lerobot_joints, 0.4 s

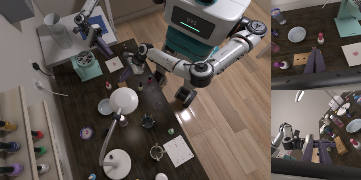R joints 70 87 -88 92 -9 69 -43, 425 -292 236, 21 95 -22, 41 -28 -87, 18. L joints 89 -11 -107 88 -129 64 85, 459 -200 97, 53 -30 -79, -50 -87 0, 4. Torso joints 325. Base. Camera 755 174 994, -30 -27 -91, -61 79 -4
{"right_j1.pos": 69.9, "right_j2.pos": 86.5, "right_j3.pos": -88.2, "right_j4.pos": 92.5, "right_j5.pos": -8.7, "right_j6.pos": 68.9, "right_j7.pos": -42.6, "right_grip.pos": 14, "left_j1.pos": 89.5, "left_j2.pos": -11.0, "left_j3.pos": -107.3, "left_j4.pos": 88.5, "left_j5.pos": -129.3, "left_j6.pos": 64.4, "left_j7.pos": 84.5, "left_grip.pos": 4, "t1.pos": 325.3, "forward.pos": 0.0, "left.pos": 0.0, "turn_left.pos": 0.0}

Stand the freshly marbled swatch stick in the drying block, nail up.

{"right_j1.pos": 69.9, "right_j2.pos": 86.5, "right_j3.pos": -88.2, "right_j4.pos": 92.5, "right_j5.pos": -8.7, "right_j6.pos": 68.9, "right_j7.pos": -42.6, "right_grip.pos": 14, "left_j1.pos": 88.5, "left_j2.pos": -11.2, "left_j3.pos": -108.1, "left_j4.pos": 87.9, "left_j5.pos": -130.3, "left_j6.pos": 63.8, "left_j7.pos": 84.9, "left_grip.pos": 0, "t1.pos": 325.3, "forward.pos": 0.1, "left.pos": 0.0, "turn_left.pos": 0.0}
